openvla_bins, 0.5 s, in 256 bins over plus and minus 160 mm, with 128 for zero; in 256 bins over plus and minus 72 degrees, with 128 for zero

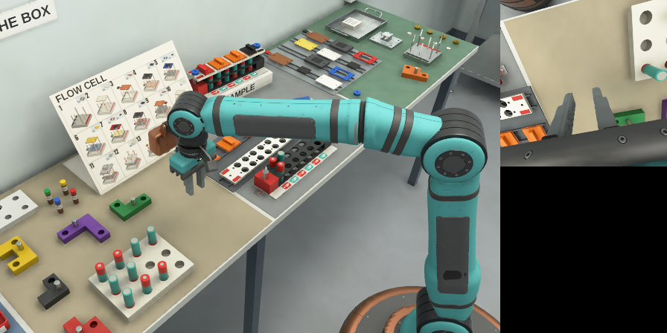R -138 50 1259, -2 73 68, -67 50 -56, 27. Camera 1030, 3 -73 -68

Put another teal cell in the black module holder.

66 175 95 128 128 128 62
